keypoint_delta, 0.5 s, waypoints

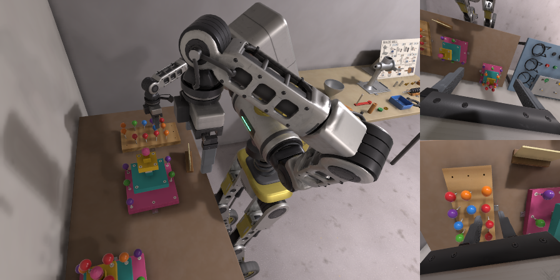R -195 810 890, 5 100 -5, 44 -6 -90, 36. L 7 356 337, 0 100 0, 30 0 -96, 110. Base. Camera 962, 6 71 70, 100 -9 0

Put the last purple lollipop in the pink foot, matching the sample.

R456533595512499505498500499 L500501500 B500500500
